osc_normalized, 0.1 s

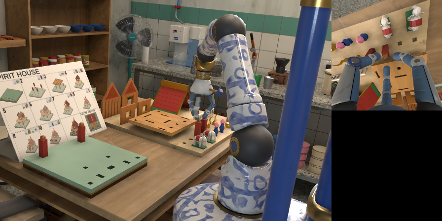R 404 -381 109, 1 0 -100, 72 70 1, 33, tips 0 -25 147, 21 12 146, -21 12 146. Base. Camera -197 866 555, 49 -81 -30, -84 -54 8

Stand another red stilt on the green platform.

[-0.002, -0.002, -0.019, 0.000, 0.000, 0.000, 0.53, 0.000, 0.000, 0.000, 0.000, 0.000, 0.000, 0.000, 0.000, 0.000, 0.000, 0.000, 0.000]
